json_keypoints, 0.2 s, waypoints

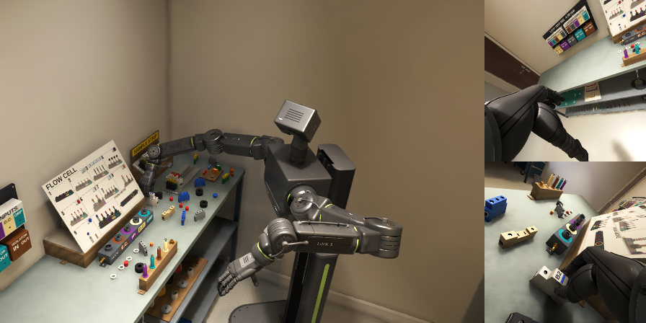R 591 -414 60, 0 0 -100, 50 87 0, 5, tips 13 26 104, 13 51 105, 5 36 60, -8 34 53, -17 33 48. L 363 465 350, 0 0 -100, -100 0 0, 81, tips 13 10 103, 18 -89 104, 3 -90 105, -11 -90 102, -24 -88 86. Base. Camera 589 1232 1193, -22 -84 -49, -97 21 8
{"right": {"points": [590.7, -413.7, 180.5, 584.4, -424.6, 60.5, 597.0, -402.6, 60.5], "thumb": [12.8, 25.7, 104.3], "index": [13.1, 51.0, 105.0], "middle": [5.5, 36.5, 60.3], "ring": [-8.3, 33.7, 53.2], "little": [-17.4, 32.8, 48.0]}, "left": {"points": [363.0, 465.6, 470.5, 312.3, 465.5, 350.6, 412.9, 465.5, 350.3], "thumb": [12.6, 10.3, 103.3], "index": [17.8, -89.0, 104.3], "middle": [3.3, -89.5, 105.3], "ring": [-10.6, -90.1, 102.1], "little": [-23.7, -87.9, 85.8]}, "base": [0.0, 0.0, 0.000]}

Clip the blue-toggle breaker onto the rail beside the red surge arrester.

{"right": {"points": [589.0, -412.7, 182.7, 582.9, -420.6, 62.7, 594.9, -404.6, 62.7], "thumb": [13.8, 38.7, 100.2], "index": [14.8, 39.7, 100.9], "middle": [5.4, 36.5, 58.1], "ring": [-8.4, 33.8, 51.9], "little": [-16.9, 33.1, 46.4]}, "left": {"points": [362.4, 465.6, 470.7, 311.9, 465.5, 350.7, 412.5, 465.5, 350.6]}}
